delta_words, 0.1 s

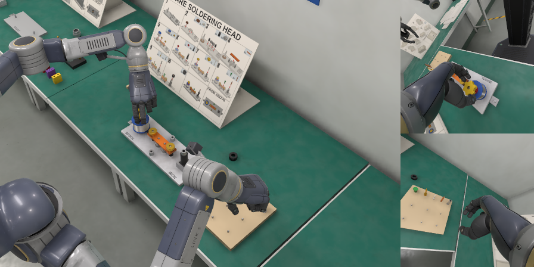R 98 906 586, -1 100 0, 88 0 48, 29, tips 15 24 125, 24 69 125, 6 69 125, -10 40 66, -21 39 59. L -192 1010 992, -1 100 1, -18 -1 98, 46, tips 15 -16 125, 24 -77 125, 6 -77 125, -10 -41 66, -21 -39 59. Base. Camera 1097, 0 74 67, 100 0 0

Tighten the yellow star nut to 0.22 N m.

R left 1 up 1 away 1 tipaway 0 open 1t500500500i500500500m500500500r500501499l500500500 L away 1 ccw 27 close 1t500500500i500499500m500500500l500500500 B500500500
